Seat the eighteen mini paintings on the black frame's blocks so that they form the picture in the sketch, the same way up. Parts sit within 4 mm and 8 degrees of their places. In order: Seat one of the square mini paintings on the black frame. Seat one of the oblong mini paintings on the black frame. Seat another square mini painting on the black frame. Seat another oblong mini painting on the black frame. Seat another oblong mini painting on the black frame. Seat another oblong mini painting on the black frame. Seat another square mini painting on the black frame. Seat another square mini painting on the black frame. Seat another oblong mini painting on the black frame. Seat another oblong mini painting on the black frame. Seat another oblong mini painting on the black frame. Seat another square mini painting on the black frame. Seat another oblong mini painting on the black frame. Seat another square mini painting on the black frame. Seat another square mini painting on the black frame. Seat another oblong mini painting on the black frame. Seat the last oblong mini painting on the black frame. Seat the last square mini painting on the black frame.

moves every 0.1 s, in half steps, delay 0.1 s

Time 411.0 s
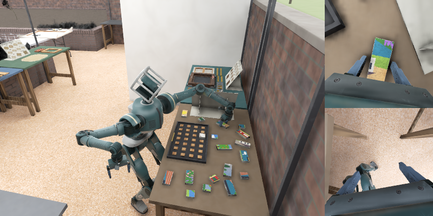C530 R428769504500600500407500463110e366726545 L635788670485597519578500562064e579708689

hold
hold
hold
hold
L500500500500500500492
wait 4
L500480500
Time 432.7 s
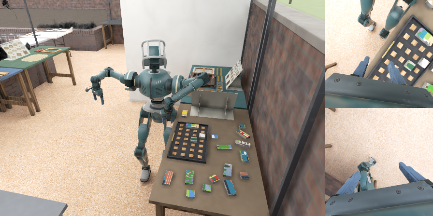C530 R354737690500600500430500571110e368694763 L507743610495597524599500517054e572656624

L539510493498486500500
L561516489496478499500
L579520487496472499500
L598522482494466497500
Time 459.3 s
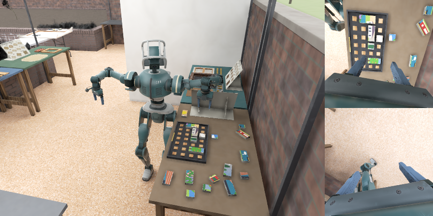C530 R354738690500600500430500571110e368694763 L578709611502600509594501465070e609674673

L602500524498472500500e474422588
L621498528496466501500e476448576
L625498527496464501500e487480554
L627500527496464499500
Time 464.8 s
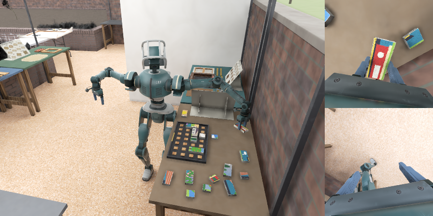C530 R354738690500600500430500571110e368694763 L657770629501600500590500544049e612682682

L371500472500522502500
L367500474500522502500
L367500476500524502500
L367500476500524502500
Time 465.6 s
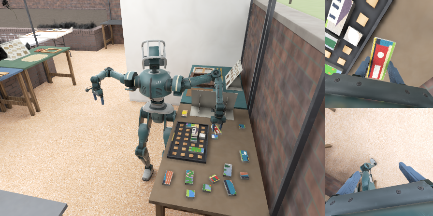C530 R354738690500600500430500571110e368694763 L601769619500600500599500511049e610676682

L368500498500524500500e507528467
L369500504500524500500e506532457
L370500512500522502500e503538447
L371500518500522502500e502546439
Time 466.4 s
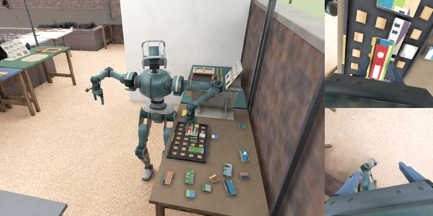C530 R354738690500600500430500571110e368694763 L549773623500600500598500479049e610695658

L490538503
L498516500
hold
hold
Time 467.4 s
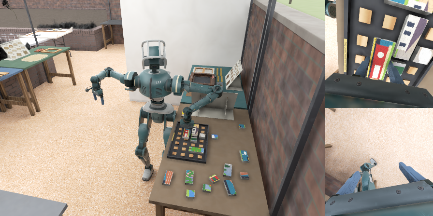C530 R354738690500600500430500571110e368694763 L547783623499600500597501478049e609699656

L502528500
L500520500
L500516498
hold
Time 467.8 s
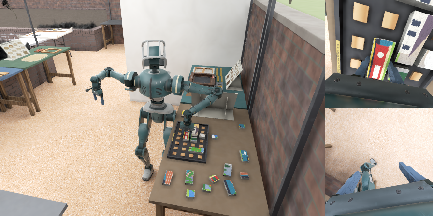C530 R354738690500600500430500571110e368694763 L547788623500600500597500477049e608701654

hold
hold
hold
L498502498
hold
hold
L500500500500500500500
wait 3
L500500500500500500510
L500500500500500500505
hold
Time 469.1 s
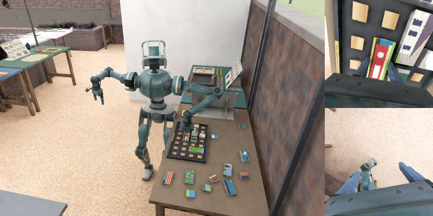C530 R354738690500600500430500571110e368694763 L547788623500600500597500477055e608701654

hold
L500494500
L500476500
L502452500
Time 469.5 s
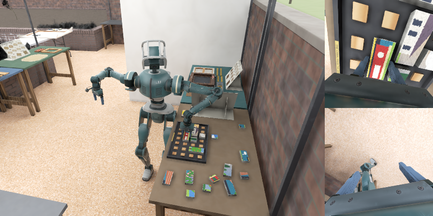C530 R354738690500600500430500571110e368694763 L547787623500600500597500477054e608700655

L508430499
L530428498502500500500
L570446496506500497500
L606468495510500497516
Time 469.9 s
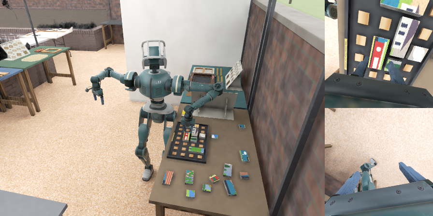C530 R354738690500600500430500571110e368694763 L552773623500600501597500477054e611689664

L623486497512500498500
L628498502514500498500
L629502510514500496500e495464539
L628502519512500496500e495472535
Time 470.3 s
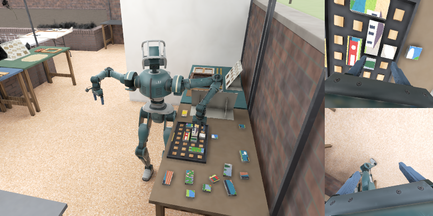C530 R354738690500600500430500571110e368694763 L579770623501599510597501478070e610677675

L627500525512500496500e496478531
L625500531512500496500
L624500537512500496500
L623500543514500496500
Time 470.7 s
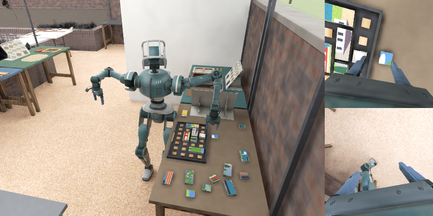C530 R354738690500600500430500571110e368694763 L606770629503598519598501478070e609673680

L620500548514500496500
L618502552512500496500
L619502556512500496500
L617500556512500496500
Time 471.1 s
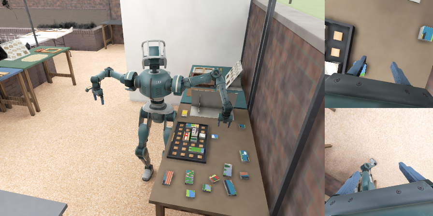C530 R354738690500600500430500571110e368694763 L633770640505596528598501479070e609673681

L615500559512500496500
L615502561512500496500
L613502561514500496500
L607510556512500496500
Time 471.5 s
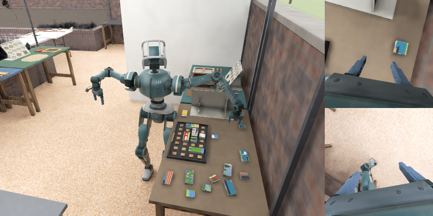C530 R354738690500600500430500571110e368694763 L658770653507593537598501479070e611679676

L587530546510500497500
L561548532508500497500
L530554514
L510546503
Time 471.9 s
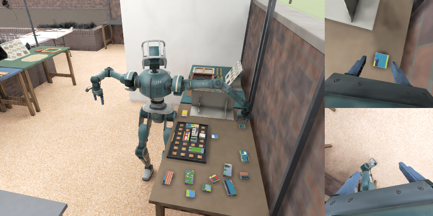C530 R354738690500600500430500571110e368694763 L674777661508590543598501479070e611691667

L502526500
hold
hold
hold
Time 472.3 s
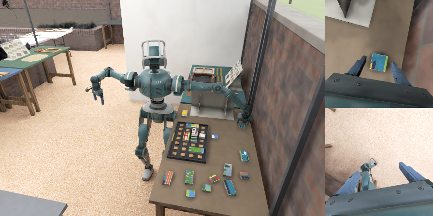C530 R354738690500600500430500571110e368694763 L675781661509590543598501479070e611694664

hold
L502516500
L504528499
L502530498
L502522500
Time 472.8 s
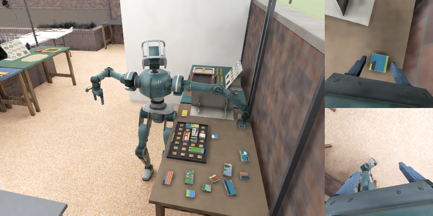C530 R354738690500600500430500571110e368694763 L676785661509590543598501479070e610698661

L500512500
L500504500
hold
L500502500500498500473
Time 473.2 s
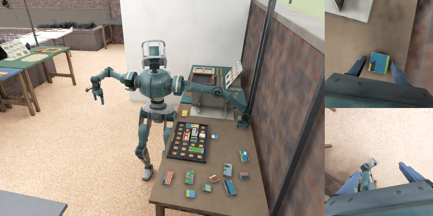C530 R354738690500600500430500571110e368694763 L676787661509590543598500479070e610700660

hold
L500500500500500500500
hold
hold
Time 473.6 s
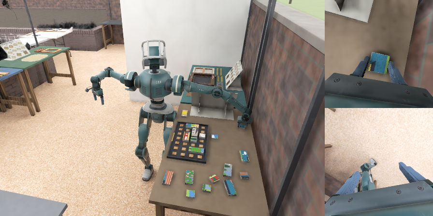C530 R354738690500600500430500571110e368694763 L676788661509590543598500479050e610700659

hold
L500500500500500500492
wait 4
L500480498
L498456498
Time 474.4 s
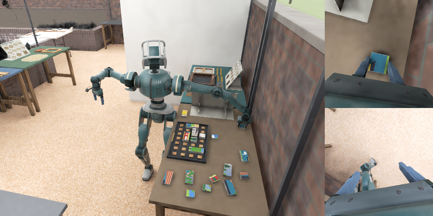C530 R354738690500600500430500571110e368694763 L676786661509590543598500479049e610699661

L490432499
L477424495
L447440483
L416464473500502500500
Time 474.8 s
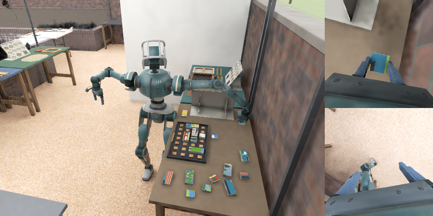C530 R354738690500600500430500571110e368694763 L670772660509590542598500480049e612684673

L392484467
L378494464
L372500463
L372502463
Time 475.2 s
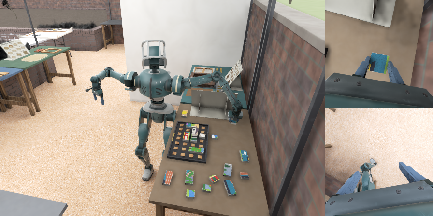C530 R354738690500600500430500571110e368694763 L645770652510590542598499478049e610674680

L370502466
L370502468502500502500
L371502472
L368502478
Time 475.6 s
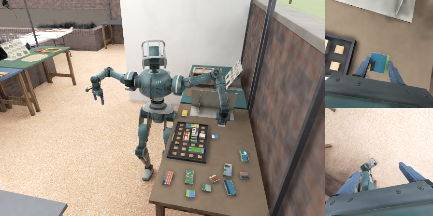C530 R354738690500600500430500571110e368694763 L617770645510590542598499478049e609672679

L367502484
L367502490e507528479
L369502500
L368500510
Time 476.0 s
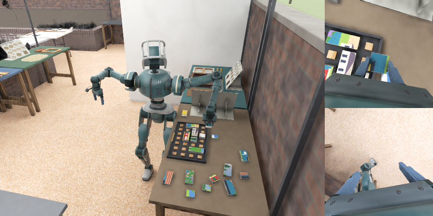C530 R354738690500600500430500571110e368694763 L589770642510590542598499478049e610677674

L370500520
L373502528502502502500
L385512528
L402526524500500502500
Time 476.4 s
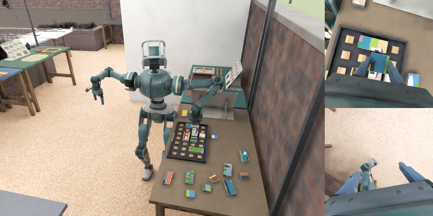C530 R354738690500600500430500571110e368694763 L562771647511590542597499477049e610687664

L435540515
L469548506
L488538504
hold
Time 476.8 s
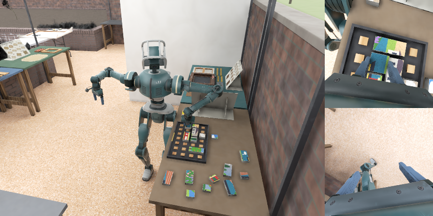C530 R354738690500600500430500571110e368694763 L553779650510590543597500477049e609698656

L500502500
hold
hold
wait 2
L499512496
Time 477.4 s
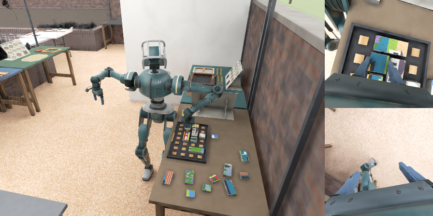C530 R354738690500600500430500571110e368694763 L553780650510590542597500477049e609698656

L499522494
L497526496
L500524500
L500520500
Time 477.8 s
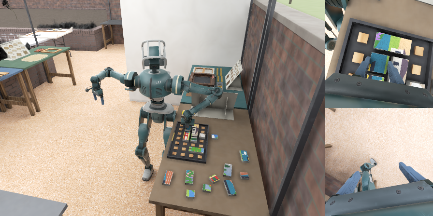C530 R354738690500600500430500571110e368694763 L553785649510590542597500477049e608701655

L500516500
hold
L498504498500500502500
hold
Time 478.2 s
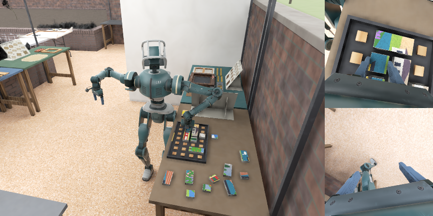C530 R354738690500600500430500571110e368694763 L553787649510590543597500477049e608702654

hold
hold
L500500500
hold
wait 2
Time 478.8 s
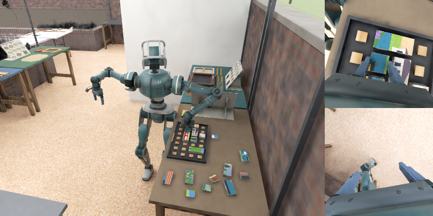C530 R354738690500600500430500571110e368694763 L553787649510590542597500477049e608702654

L500500500500500500510
L500500500500500500505
hold
hold
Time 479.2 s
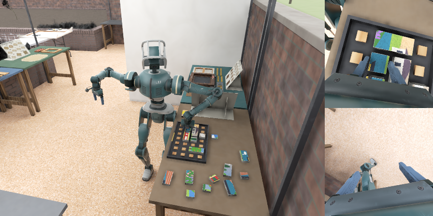C530 R354738690500600500430500571110e368694763 L553787649510590542597500477054e608702654

L500494500
L498476500
L502456498498498500500
L510436497498490500500
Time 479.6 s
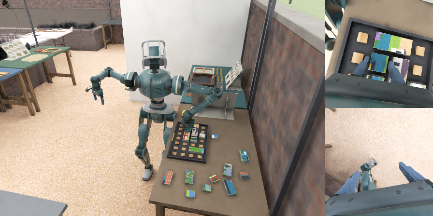C530 R354738690500600500430500571110e368694763 L553782649509590542598500478054e609699656

L527436488494474501500
L557460474486446500500
L581486460480424501516
L595498455477414497500
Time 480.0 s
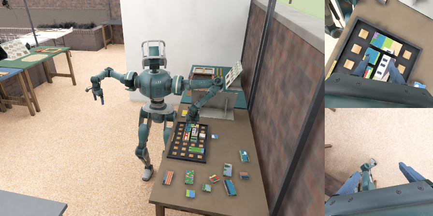C530 R354738690500600500430500571110e368694763 L564772643495594534599500514055e610679670

L598500452477412493500e490442570
L600502452478412489500
L603502453482412484500
L605502455485414482500
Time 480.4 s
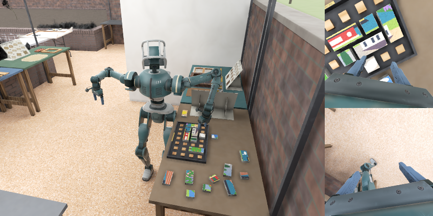C530 R354738690500600500430500571110e368694763 L586773633488599511569500573070e608669682

L601506458487418482500
L588520466491428481500
L567534475494446485500
L534546485497470492500
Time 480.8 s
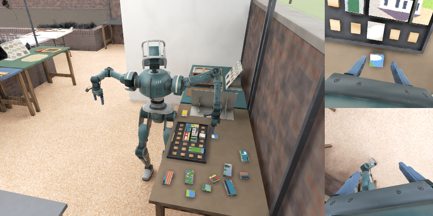C530 R354738690500600500430500571110e368694763 L605777625498600500522501597070e608670680

L511542494499490496500
L502524500
hold
L500500500500500500500
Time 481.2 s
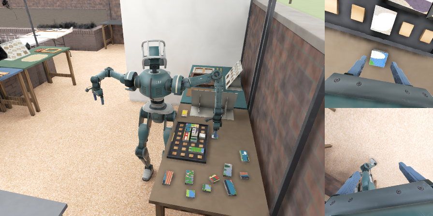C530 R354738690500600500430500571110e368694763 L607782625499600500518500598070e609672677

hold
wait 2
L495510497
L491518495
L493524495
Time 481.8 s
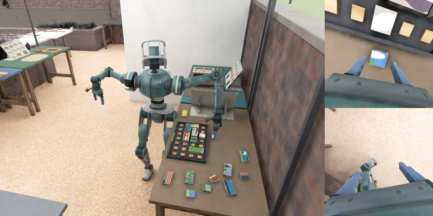C530 R354738690500600500430500571110e368694763 L606784624499600500518500598070e609674675

L498526498
L500524500
L500518500
hold
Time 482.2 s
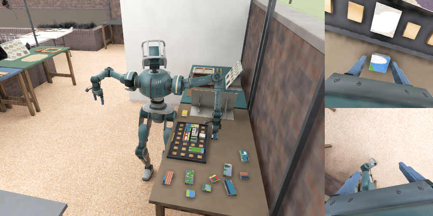C530 R354738690500600500430500571110e368694763 L605789624499600500518500598070e610677673

L500502500
L500500500500500500473
hold
hold
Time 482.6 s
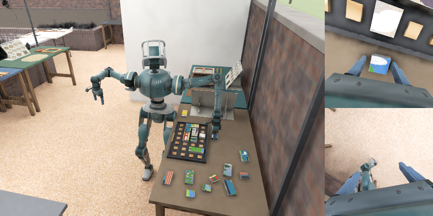C530 R354738690500600500430500571110e368694763 L605790624499600500518500598061e610677672

hold
hold
hold
L500500500500500500492
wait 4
L500480500
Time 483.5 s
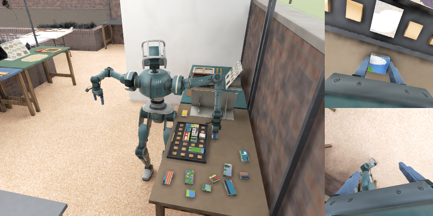C530 R354738690500600500430500571110e368694763 L605790624499600500518500598049e610677672

L500456500
L497434496500506500500
L492424489500518500500e493474535
L479440469500548500500
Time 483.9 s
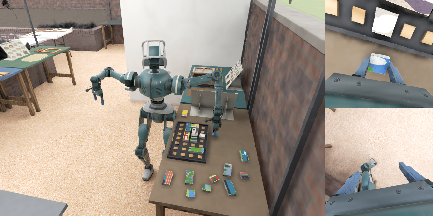C530 R354738690500600500430500571110e368694763 L605779623499600500521500598049e609671678

L467466450500576498500
L461488441500590498500
L461498439500594500500
L459500437498594500500
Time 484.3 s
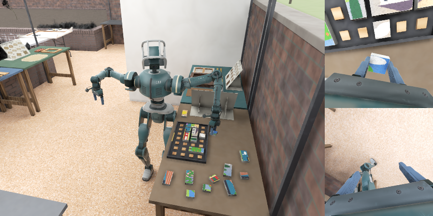C530 R354738690500600500430500571110e368694763 L598772613500600500570500571049e610677673

L461500437498594498500
L461500439498594498500
L461500439498594498500
L461498439498594498500
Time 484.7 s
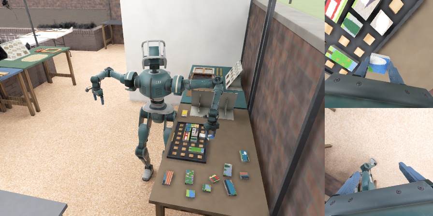C530 R354738690500600500430500571110e368694763 L589772599500600500600501508049e610687663

L461498439500594498500
L461500437500594498500
L461500437500594498500
L461500437498594500500
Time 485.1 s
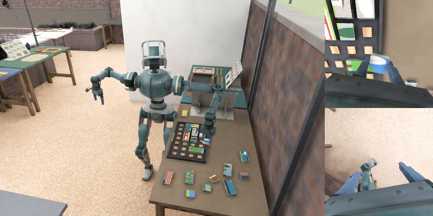C530 R354738690500600500430500571110e368694763 L581772586500600500581500441049e607700652

L461500439498594500500e470546444
L459500439498594498500e466538442
L459500439498592498500
L464508444498584498500
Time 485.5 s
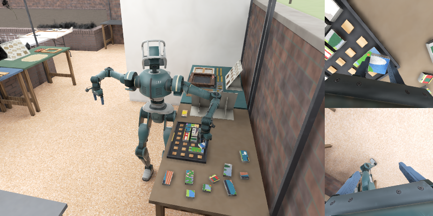C530 R354738690500600500430500571110e368694763 L572772572499600500524500403049e600710640

L471520454498572498500
L482536470498548500500
L490544485498524500500
L497530496
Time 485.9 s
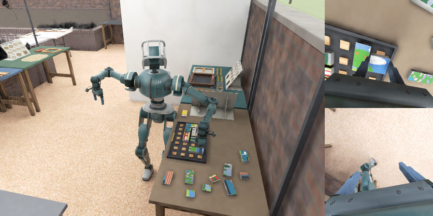C530 R354738690500600500430500571110e368694763 L566778564499600500479500402049e594715633

L500510500
L500500500
hold
hold
L500500500
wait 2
L506502497
